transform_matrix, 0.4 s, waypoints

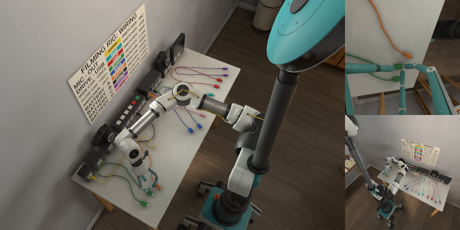R 427 202 53, -35 12 -93, -87 32 37, 24, tips 0 -29 167, 11 7 200, -11 6 199. Base. Camera 146 500 1367, 25 -47 -85, -88 -47 0
matrix: -0.340 -0.873 -0.351 0.427 -0.940 0.316 0.124 0.202 0.003 0.372 -0.928 0.053; gripper: 0.024; thumb: 0.000 -0.029 0.167; index: 0.011 0.007 0.200; middle: -0.011 0.006 0.199
base: 0.000 0.000 0.000

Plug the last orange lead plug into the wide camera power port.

matrix: -0.348 -0.868 -0.353 0.423 -0.938 0.320 0.136 0.164 -0.005 0.379 -0.926 0.015; gripper: 0.023
